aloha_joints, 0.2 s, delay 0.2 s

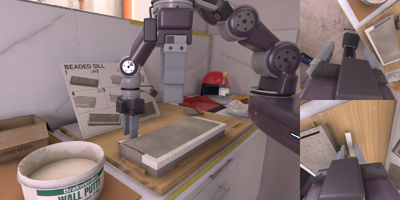R joints 2 50 -2 98 0 33 -43, 505 -205 58, 1 0 -100, 65 -76 0, 28. L joints -17 21 -11 115 0 55 17, 405 83 257, 0 0 -100, 0 -100 0, 94. Torso joints 737. Base. Camera 440 421 312, 0 -98 -22, -100 0 1
[-0.298, 0.364, -0.193, 2.009, 0.000, 0.962, 0.298, 1.00, 0.036, 0.878, -0.032, 1.710, -0.001, 0.579, -0.744, 0.29, 0.737, 0.000, 0.000, 0.000]

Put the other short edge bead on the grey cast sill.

[-0.299, 0.363, -0.193, 2.009, 0.000, 0.962, 0.299, 1.00, 0.038, 0.905, -0.013, 1.706, 0.002, 0.527, -0.748, 0.00, 0.737, 0.000, 0.000, 0.000]
